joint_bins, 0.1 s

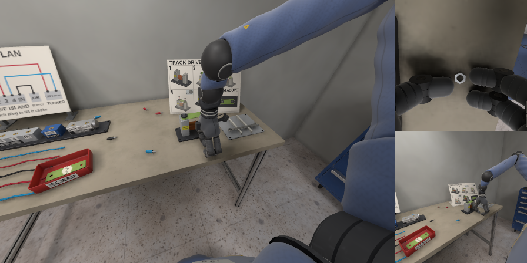R joints 135 37 -122 140 -62 21 1, 506 -158 4, 0 0 -100, -99 -12 0, 16, tips 0 -20 159, 15 19 160, -15 18 160. Torso joints 457. Base. Head -14 40. Camera 137 -25 433, 74 -18 -64, -24 -97 0

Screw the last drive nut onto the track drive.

128 128 128 128 128 128 128 8 128 128 128 128 128 128 128 128 128 128 128 128 128 128 128
